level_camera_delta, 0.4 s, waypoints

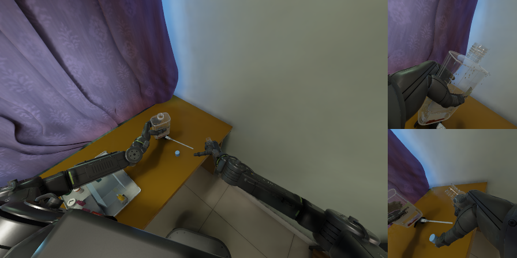R 31 526 355, -82 44 37, 46 10 88, 29, tips 13 -12 102, 14 28 52, 4 31 57, -8 27 50, -20 33 46. L -158 501 464, 75 30 59, 47 39 -79, 43, tips 14 -11 104, 17 -67 105, 3 -66 105, -11 -65 102, -23 -65 91. Base. Head 14 49. Camera 1397, 0 75 66, 100 0 0

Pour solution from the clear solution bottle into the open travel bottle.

R473503505518505520505t500500500i500505495m500504493r500503496l503502499 L398506519478526487485t499472493i500512498m501509498r501504499l500500500 B500500500 E499500
